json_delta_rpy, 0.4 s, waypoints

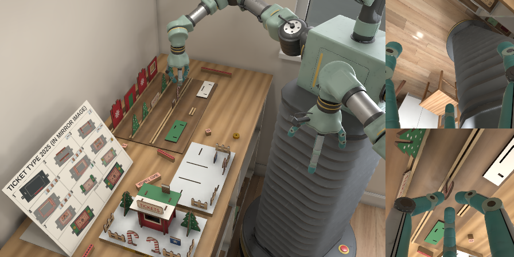R 217 -641 116, 0 0 -100, -50 86 0, 20, tips 0 -18 146, 16 9 146, -15 9 146. L 310 89 317, 0 0 -100, 0 -100 0, 142, tips 0 82 147, 71 -41 147, -71 -41 147. Base. Camera 1051 421 1053, -48 -56 -67, -76 65 0

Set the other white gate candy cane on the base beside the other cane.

{"right": {"position": {"x": -0.7, "y": 0.0, "z": -25.0}, "grip": 0.08, "thumb": {"thumb_x": 0.0, "thumb_y": 4.9, "thumb_z": 0.0}, "index": {"index_x": -4.0, "index_y": -2.0, "index_z": 0.0}, "middle": {"middle_x": 4.0, "middle_y": -2.0, "middle_z": 0.0}}, "left": {"position": {"x": 0.1, "y": -0.1, "z": 0.1}, "rotation": {"roll": -0.1, "pitch": -0.1, "yaw": 0.0}}}
